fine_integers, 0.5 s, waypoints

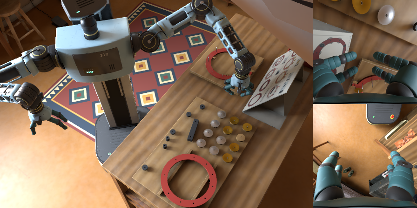R 356 -240 216, 0 0 -100, 0 100 0, 112, tips 19 -66 131, 19 66 131, -19 66 131, -19 -66 131. L 257 624 86, 0 0 -100, -41 -91 0, 30, tips 19 23 109, 19 -23 109, -19 -23 109, -19 23 109. Base. Camera 1079 186 1248, -58 3 -81, 15 99 -7
35609,-23982,21582,9,-31407,35,11170,1857,-6588,13114,1857,6570,13121,-1857,6570,13121,-1857,-6575,13119,25685,62422,8551,-30691,6554,4,3023,1857,2331,10924,1857,-2312,10921,-1857,-2303,10916,-1857,2344,10906,0,0,0

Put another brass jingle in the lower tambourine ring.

35602,-23974,21586,7,-31400,28,11170,1857,-6583,13116,1857,6567,13122,-1857,6567,13122,-1857,-6567,13122,39102,62217,7361,-30781,6205,-121,3056,1857,2345,10931,1857,-2262,10871,-1857,-2311,10907,-1857,2289,10901,4,-1,-4
